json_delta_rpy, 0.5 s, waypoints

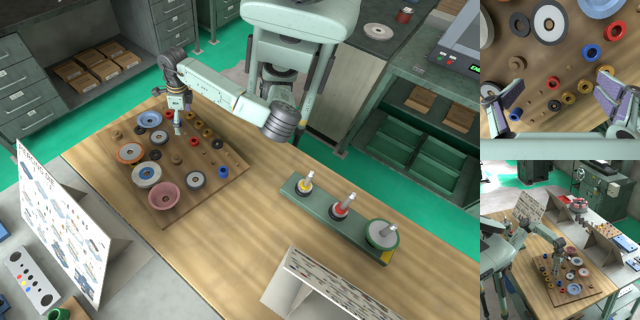R 513 -275 117, 6 -1 -100, -94 -33 -5, 116. Base. Camera 1059 138 835, -54 -17 -82, -37 93 5

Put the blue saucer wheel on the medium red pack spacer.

{"arm": {"position": {"x": -17.1, "y": -168.5, "z": -46.9}, "rotation": {"roll": -1.2, "pitch": -0.7, "yaw": 8.1}}, "base": {"forward": -0.1, "left": 0.0, "turn_left": 0.0}}
